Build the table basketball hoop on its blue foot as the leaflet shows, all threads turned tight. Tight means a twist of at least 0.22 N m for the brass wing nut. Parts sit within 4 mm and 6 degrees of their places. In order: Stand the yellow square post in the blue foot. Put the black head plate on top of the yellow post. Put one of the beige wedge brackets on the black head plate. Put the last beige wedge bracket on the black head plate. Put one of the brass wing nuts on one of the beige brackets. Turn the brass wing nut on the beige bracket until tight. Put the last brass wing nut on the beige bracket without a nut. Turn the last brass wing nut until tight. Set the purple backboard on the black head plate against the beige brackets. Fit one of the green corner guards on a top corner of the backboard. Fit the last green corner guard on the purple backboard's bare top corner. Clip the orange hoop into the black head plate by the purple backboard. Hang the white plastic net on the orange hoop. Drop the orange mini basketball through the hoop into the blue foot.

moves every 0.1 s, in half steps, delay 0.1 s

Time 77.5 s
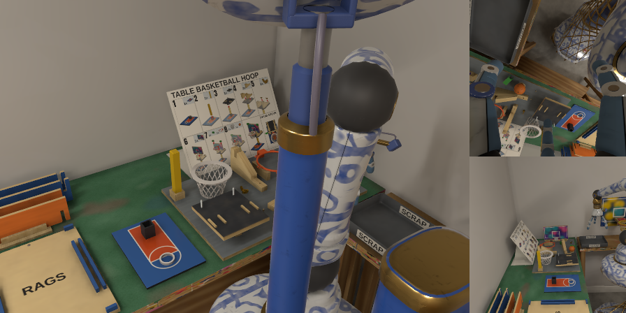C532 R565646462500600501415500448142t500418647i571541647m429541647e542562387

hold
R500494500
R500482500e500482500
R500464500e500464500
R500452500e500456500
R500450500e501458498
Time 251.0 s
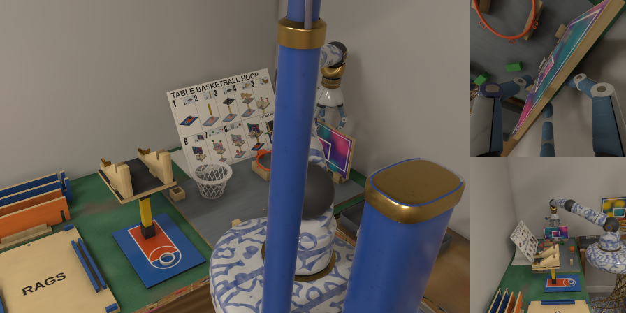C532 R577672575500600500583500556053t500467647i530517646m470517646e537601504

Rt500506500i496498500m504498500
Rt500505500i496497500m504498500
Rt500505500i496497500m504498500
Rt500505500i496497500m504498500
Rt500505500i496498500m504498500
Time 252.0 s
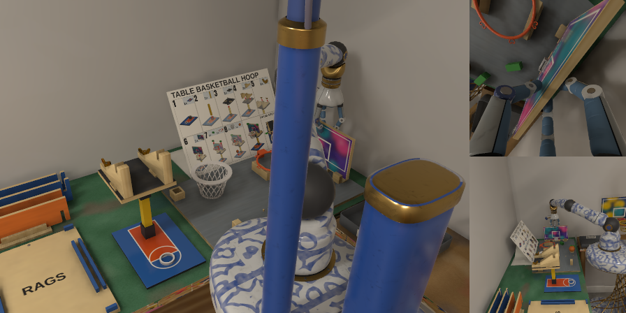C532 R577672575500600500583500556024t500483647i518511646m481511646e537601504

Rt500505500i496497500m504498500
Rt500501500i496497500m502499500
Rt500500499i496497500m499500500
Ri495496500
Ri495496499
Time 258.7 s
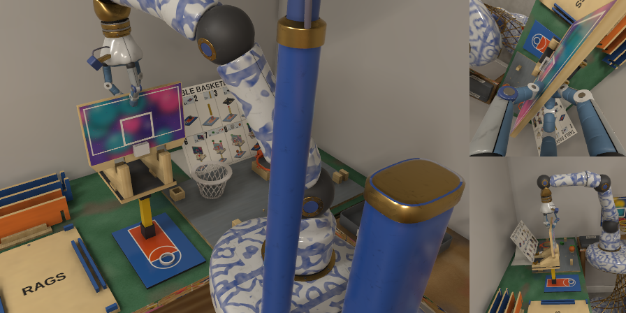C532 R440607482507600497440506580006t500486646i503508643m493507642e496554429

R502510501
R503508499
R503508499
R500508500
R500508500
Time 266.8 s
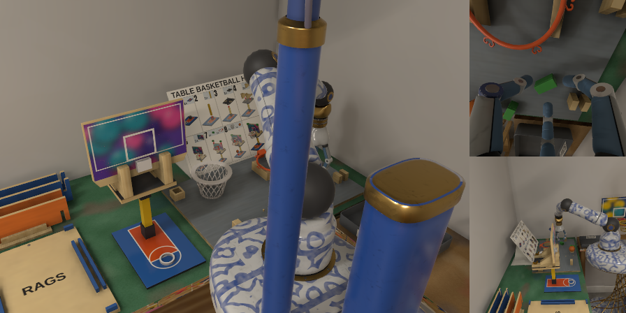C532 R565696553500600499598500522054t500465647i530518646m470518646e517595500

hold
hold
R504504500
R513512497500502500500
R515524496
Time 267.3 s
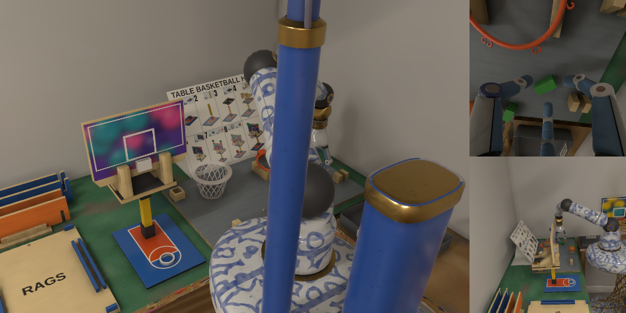C532 R566697553500600500598500521054t500465647i530518646m470518646e518596501

R508534497500502500500
R501536498
R500530500
R500518500
hold
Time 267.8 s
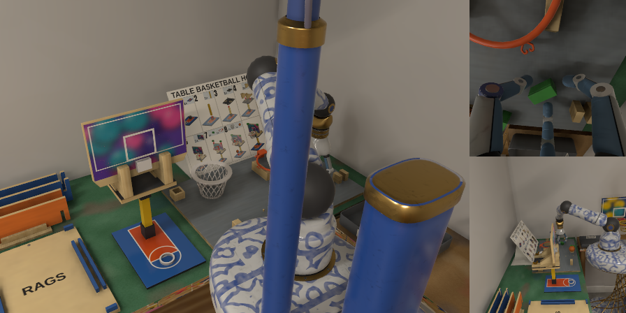C532 R567705553500600500598500520054t500465647i530518646m470518646e520600503

R500500500
Rt500504500i497498500m502498500
Rt500509500i493496500m507496500
Rt500512500i490494500m510494500
Rt500512500i490494500m510494500
Rt500512500i490494500m510494500
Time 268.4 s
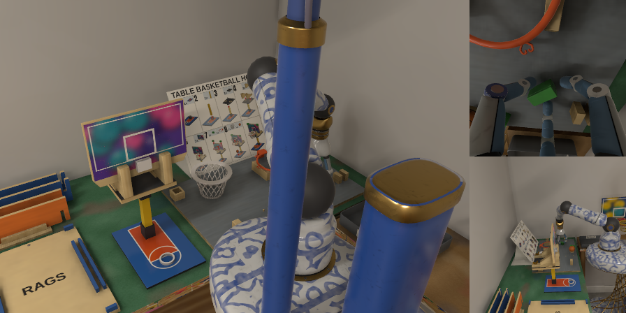C532 R567705553500600500598500520036t500475647i523513647m477513646e520600503

Rt500505500i494497500m509495500
Rt500505500i495497500m504498500
Rt500504498i497498498m504497498
Rt500510495i490494494m510493494
Rt500514493i485491491m516489490
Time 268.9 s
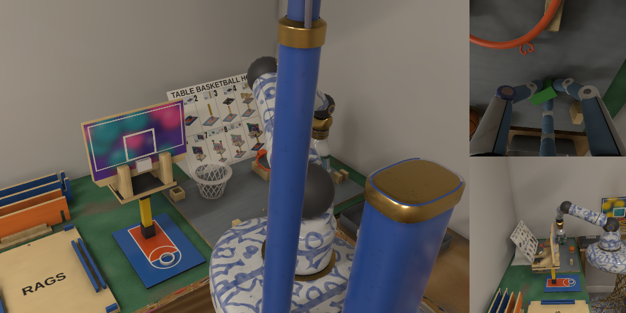C532 R567705553500600500598500520022t500482647i516509647m483511647e520600503

Rt500511495i488493494m513491493
Rt500511495m513491493
R500496500i489494495
R500488500
R500478500
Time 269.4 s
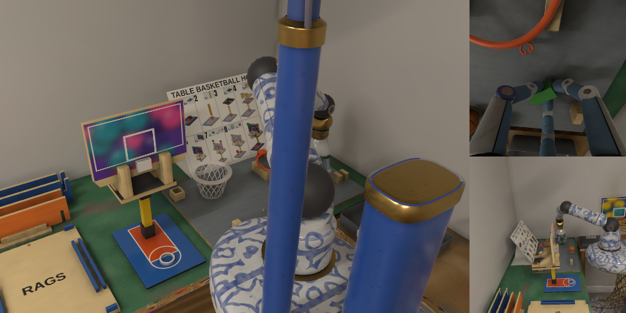C532 R567705553500600500598500520020t500483646i515508646m483510646e520599502

R500474500
R500476500
R500486500
hold
hold
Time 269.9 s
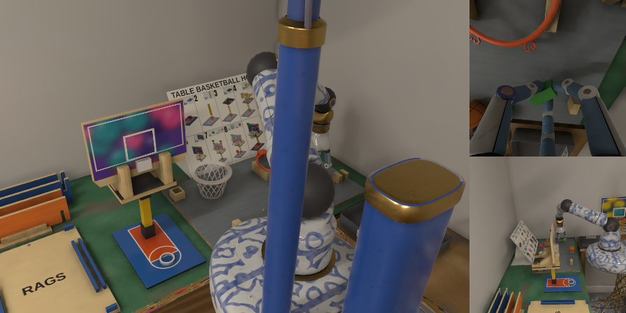C532 R567700553500600500598500520020t500483646i515508646m483510646e519597501

R480484499500502500500m512490493e479494492
R458466499500506500500
R438448498500508500500
R425438499498510499500
R418432499498512499500t500512495i489494494m513489492
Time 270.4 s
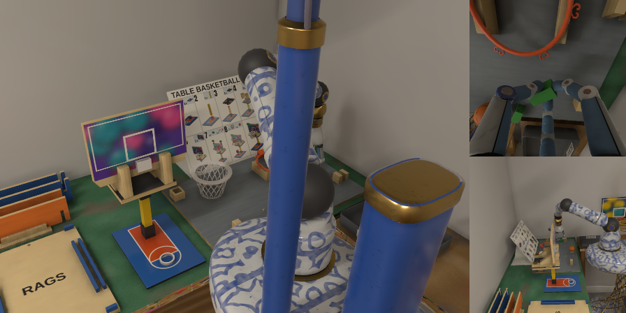C532 R557691552500600500599500516020t500483646i515508646m483510646e510590496

R414430498498512499500t500513494i487492493m515488491
R414428498498512499500t500515493i485491492m517487490
R413428499498512499500t500516492i485491491m518487488e452474456
R413428499500512500500e456478458
R414430498500512500500
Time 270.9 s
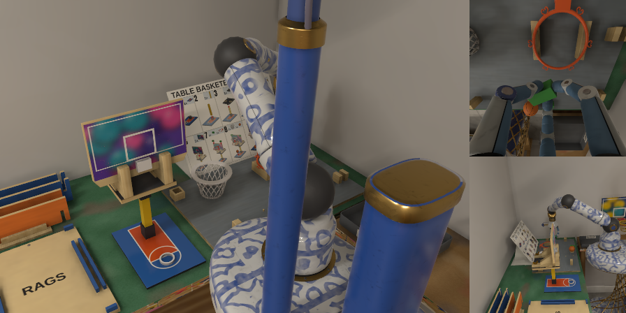C532 R534672552501600499600499505019t500483647i514508645m483509646e497582483

R413428495497512501500
R416428490497512501500
R419426484498512499500
R423426475498512499500
R425424467500512500500
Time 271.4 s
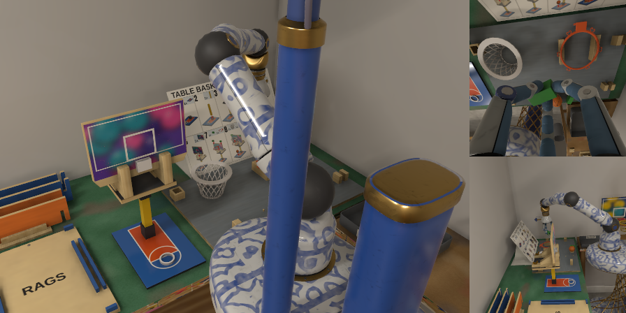C532 R511652549501600498600499493019t500483647i514508645m483509646e489575471

R428424460500512500500e479476447
R432424453497512501500e480478446
R436426448497512501500
R443426440498512499500i486492492m517486489
R446428433498512499500
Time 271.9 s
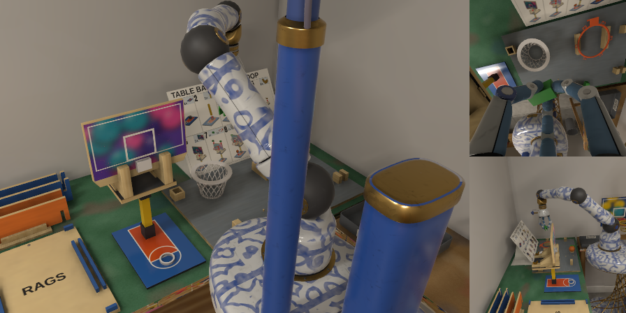C532 R493632536501600498598499482019t500483647i514508645m483509646e485567455

R450428430498512499500
R452428430498512499500
R452428430498512499500
R451430429498512499500e502486445
R451430429497510501500e502490452
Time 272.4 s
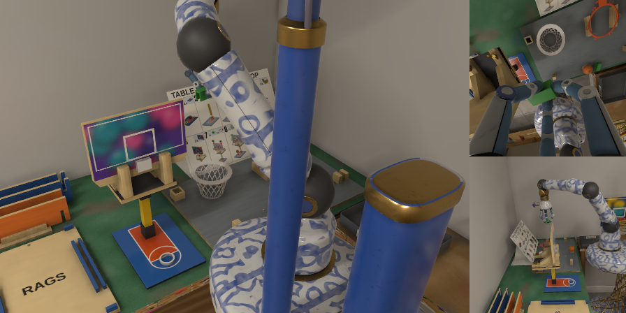C532 R479612517501600498596498471019t500483647i514508645m483509646e486561437

R451432429497512501500e504490455
R451450427496514498500
R454476430496516498500
R467510455498514499500
R486534479498510499500t499514493i489493494m514487491
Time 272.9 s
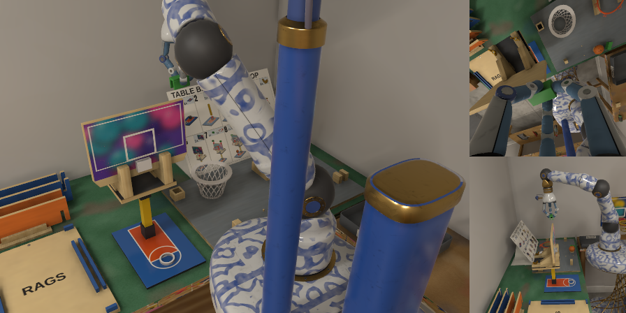C532 R466600498501600496591497459019t500483647i514508645m483509646e486560424

R498530495t499513494i491494496m513489492
R500512500t499512494i493495496m512489492
hold
Rt499512494
hold
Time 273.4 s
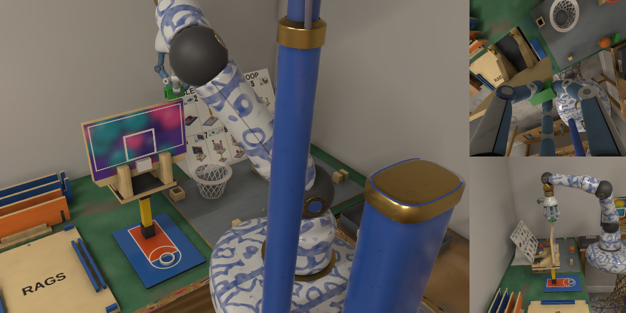C532 R466605497501600495590497456020t500483646i514508646m483509646e485560423

Re530480503
Re559460511
Re570456517
Re569462523
R499500502e565470526
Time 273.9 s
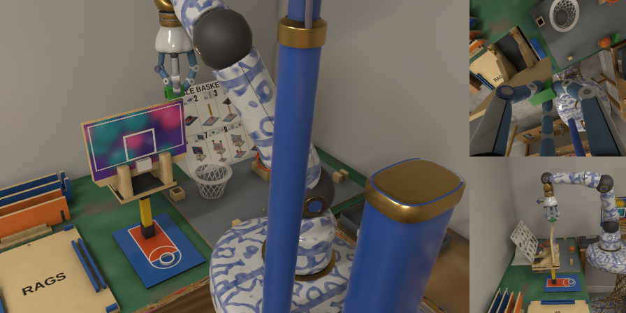C532 R466605497502600495590496456020t500483646i514508645m483509646e498552427

Re558476527
Re552482526
Re544486524
R500500500e536490522
Re530494520
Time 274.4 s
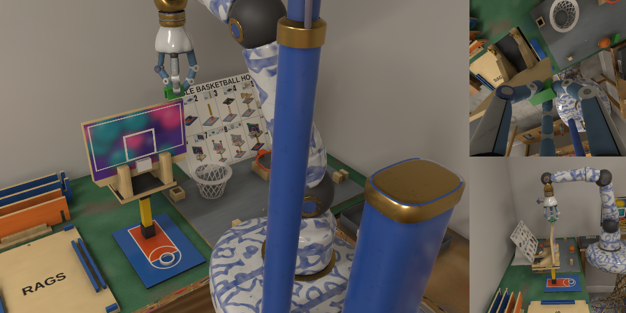C532 R466605497502600495590497456020t500483646i514508645m483509646e511548434

Re526496520
Rt499513494i493495497m513489492e522496518
Re519498516
Re518498513
hold
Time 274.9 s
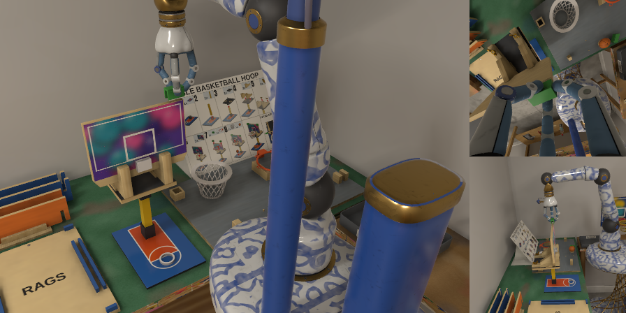C532 R466605497502600496590497456020t500483646i515508646m483510646e517547438

hold
hold
R500502500
R503504504502498501500
R503506504504498502500
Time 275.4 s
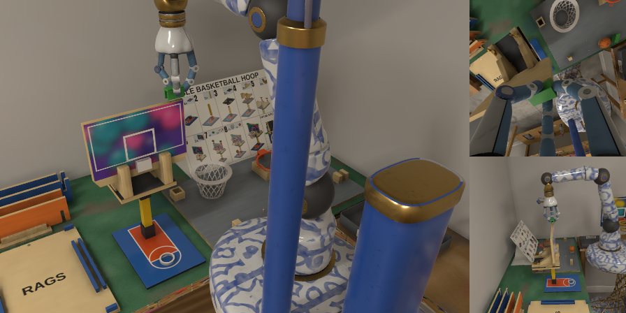C532 R466606497501600496590497457020t500483646i515508646m483510646e517547438

R504508504503498504500
R503508504503498504500
R503508504504498502500
R502510501
R500510500
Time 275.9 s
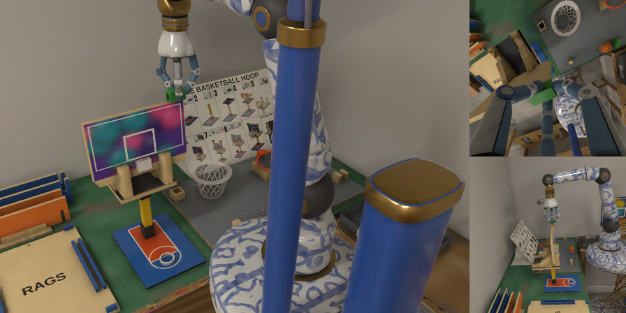C532 R466608498499600499591500458020t500483646i515508646m483510646e519546437

R500510500
R500510500
R500510500
R500510500
R501510498t499513494i494495497
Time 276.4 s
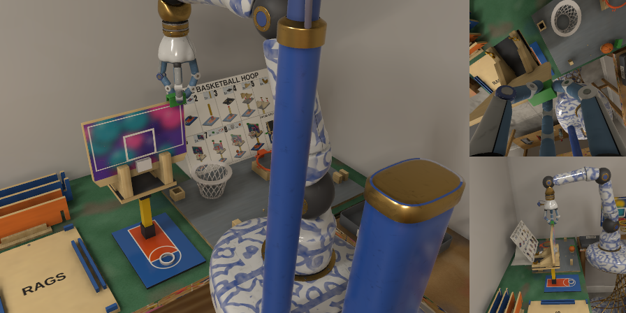C532 R466611498500600499591500458020t500483646i515508646m483510646e519546437

R499510497
R496510498
R495510497
R497508496
R499510497t499514493i493494496m513488492
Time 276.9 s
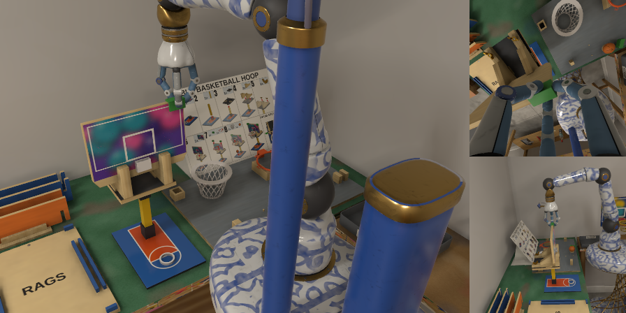C532 R466613498499600499591500458020t500483646i515508646m483510646e519546437

R500500500t499515492i491493495m515486491
Rt499515493
Rt499515493
R500500500t499514493
hold
hold
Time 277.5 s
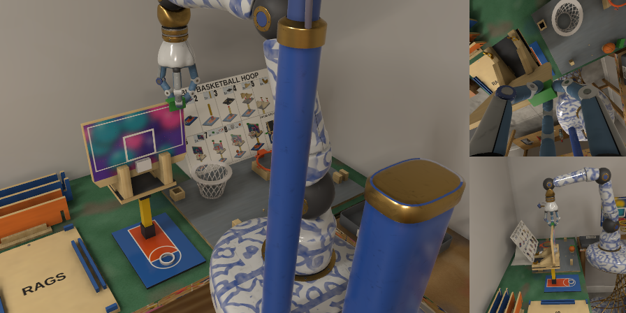C532 R466613498500600499591500458020t500483646i515508646m483510646e519546437

R498500499t499508496i495496497m509492495
Rt500501500i499500500m501499500
Rt500499500i501500500m499500500
Rt500499500i501501500m499501500
Rt500498500i502501500m498500500
Rt500498500i503501500m498501500
Rt500490500i507504500m492504500
Rt500489500i509505500m491505500
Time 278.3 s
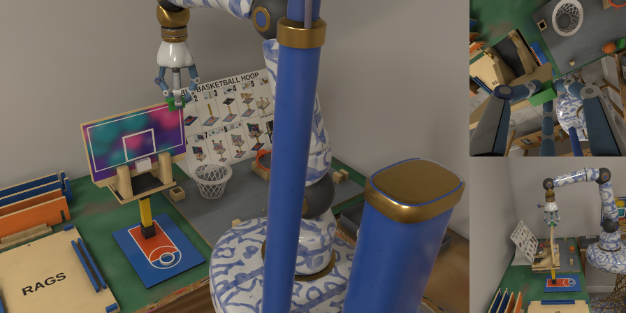C532 R465613498500600499591500458030t500478647i519511646m479512646e519546437

Rm494503500
hold
hold
hold
R500494500i501501500
R500480500
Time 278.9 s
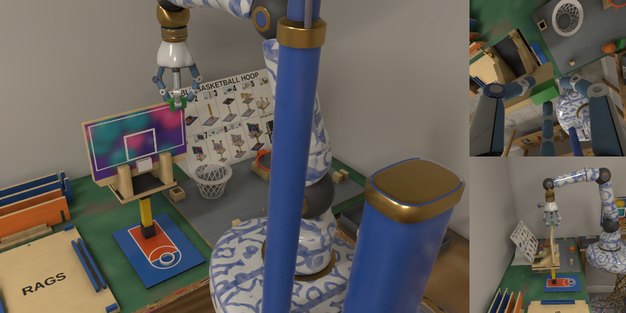C532 R465613498500600499591500458045t500469647i526515646m473515646e519546437

R500466500500496500500t500496500i504503500m496502500
R500454500500488500500
R502440501500474500500
R504424502500454500500
R513430506500438500500
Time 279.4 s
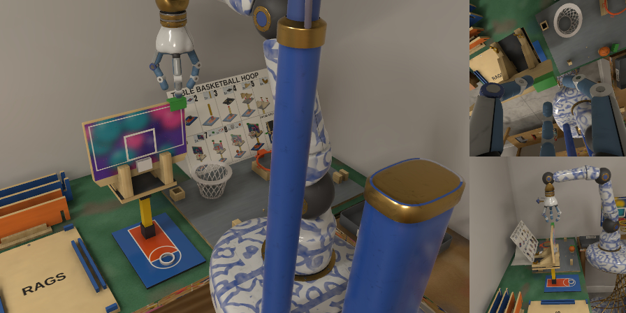C532 R466601498500600499596500472054t500466647i530518646m470517647e519546438

R526462515500430500500
R544502524499426502500
R560538532499424502500
R569562536500424500500
R573574536500426500500
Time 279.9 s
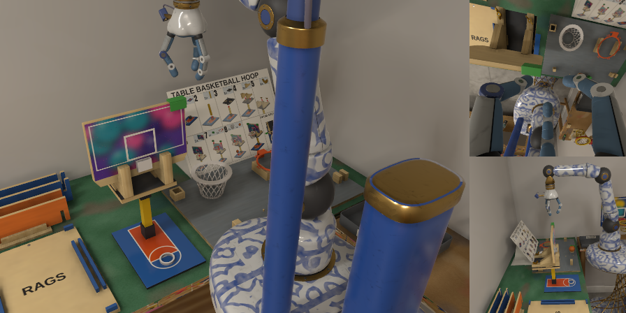C532 R476599503499600499593501537054t500465647i530518646m470517647e523546438

R575580537500426500500
R574580539500426500500
R573580536500424500500
R574580535502424501500
R576578531502426501500
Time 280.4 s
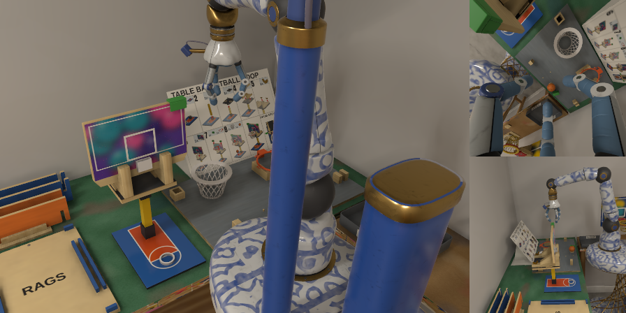C532 R496621514499600499548502588054t500465647i530518646m470517647e526546440

R577578525500424500500
R577578520500424500500
R577580516502426501500
R580580510502424501500
R581578504500424500500
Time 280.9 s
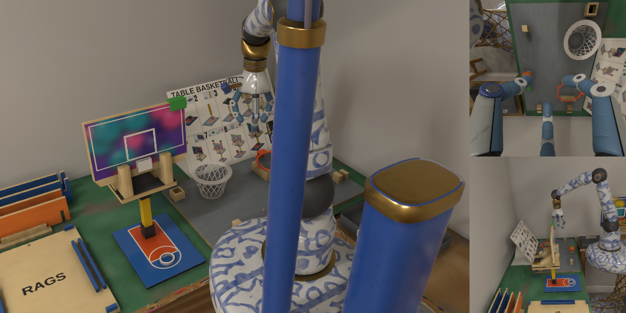C532 R517643520499600499480501598054t500465647i530518646m470517647e526547448

R580578500500426500500
R580578497502426501500
R581580493502424501500
R582580492501424498500
R582578492501426498500
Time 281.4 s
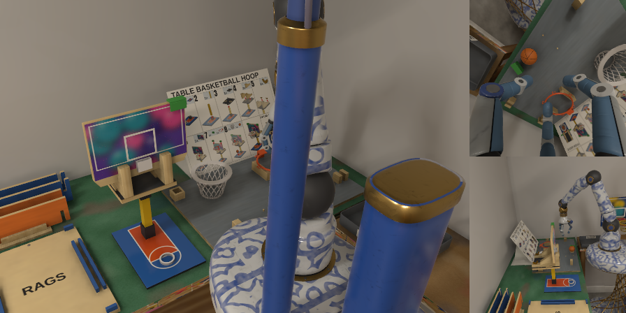C532 R539665519499600499422500562054t500465647i530518646m470517647e531551459

R582578492500426500500
R579578490502426501500
R571580493502426501500
R555574494501434498500
R533562496501450498500
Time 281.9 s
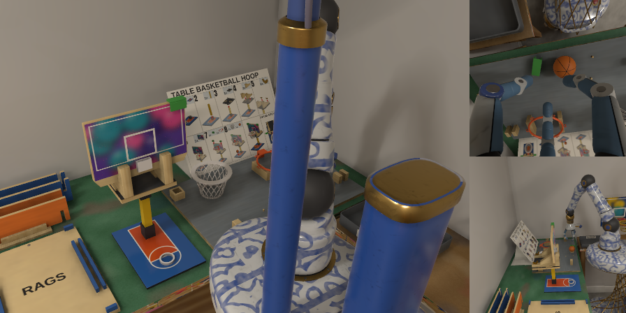C532 R560686517499600499400499499054t500465647i530518646m470517647e544560474

R515544496502466501500
R505520498502484501500
hold
hold
hold
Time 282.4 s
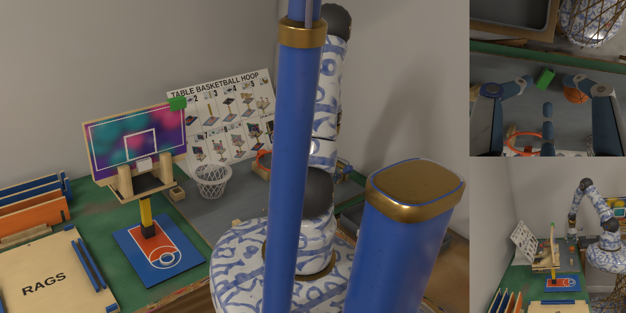C532 R563694517500600500402500478054t500465647i530518646m470517647e548563477

R498514504
R497530505501500498500e492520525
R497538505e494524530
R499538502e503524526
R500534500e507522521
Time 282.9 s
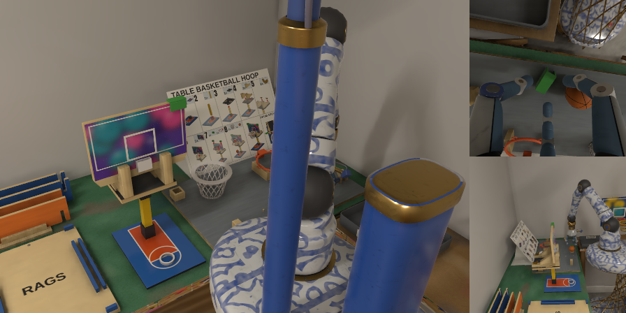C532 R563700518500600500402500479054t500465647i530518646m470517647e547567482

R500526500e505518516
R498512499e503508508
Re502502501
hold
Rt500503500i498499500m502499500
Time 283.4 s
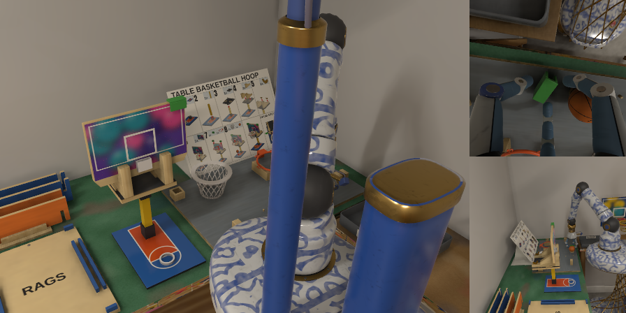C532 R563705518500600500402501479054t500465647i530518646m470517647e548570484

Rt500509500i494496500m507496500
Rt500512500i490494500m510494500
Rt500512500i490494500m510494500
Rt500512500i490494500m511494500
Rt500503500i491495500m509495500
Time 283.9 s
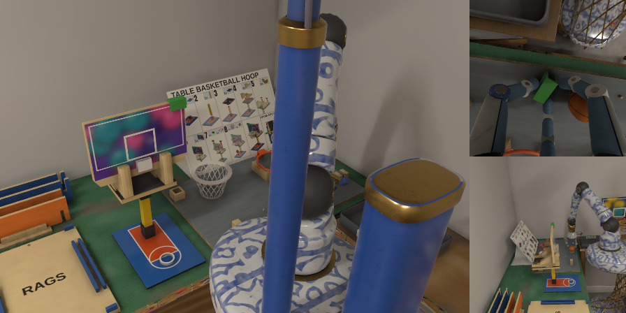C532 R563705518500600500402501479032t500478647i521513647m479512647e548570484

Rt500505497i495496497m506496497
Rt500511493i490492493m510491492
Rt500517491i487490490m513489489
Ri490490493m511490492
R500498500t500517493i489490494m511490494
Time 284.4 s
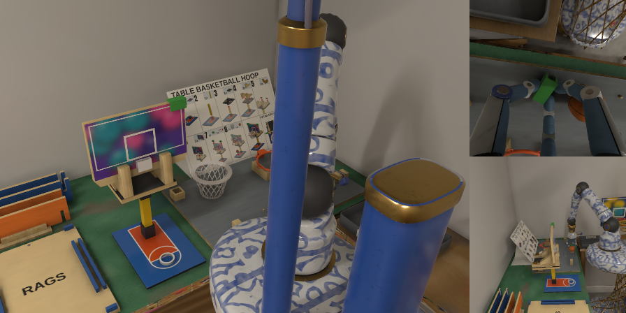C532 R563705518500600500402501479018t500479646i511511642m489510643e548570484

R500490500
R500478500i494491496
R500474500
R500476500
R500486500
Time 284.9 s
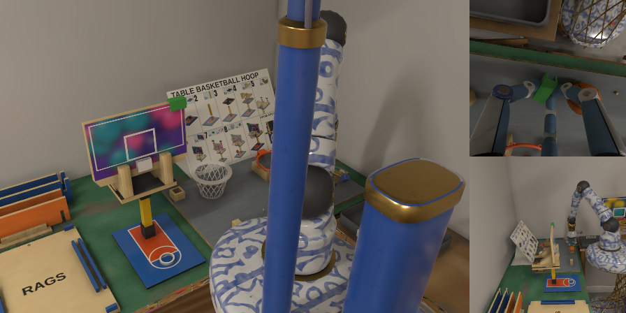C532 R563701518501600500402501479015t500479647i508510642m493510642e547567481

hold
Ri496490495m504490495
hold
R498494499
R493474496500492500500
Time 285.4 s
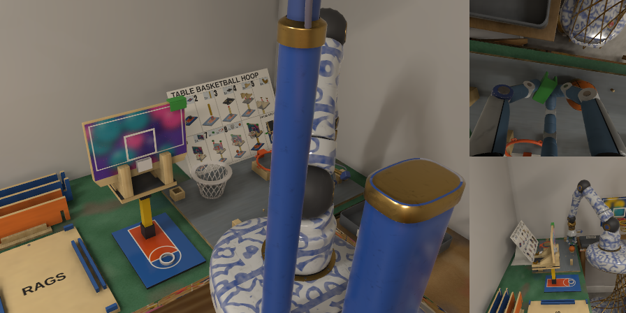C532 R563700518500600500402501479015t500479647i508510642m493510642e547566480

R483452489500484500500
R461434476500476500500i496490496m504489496
R440426464500472500500
R426426455500470500500
R420430449499470502500
